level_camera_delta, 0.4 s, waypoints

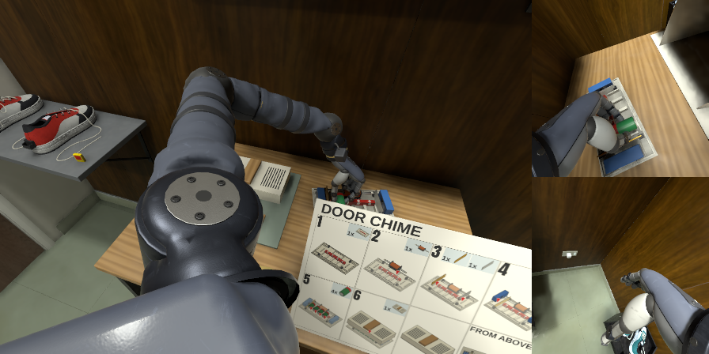R 623 210 -84, 0 100 0, 93 0 36, 96, tips 15 -12 123, 21 106 124, 4 106 125, -13 107 122, -28 104 102. L 221 571 479, -20 95 -25, -98 -19 5, 10, tips 15 -28 124, 15 -62 125, 7 -45 63, -11 -42 56, -22 -42 51. Head 69 45. Camera 1412, 0 71 71, 100 0 0

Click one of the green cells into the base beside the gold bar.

R500500500 L500515501496498500490t502478493i503520492m500500500r500500500l500500500 E500500
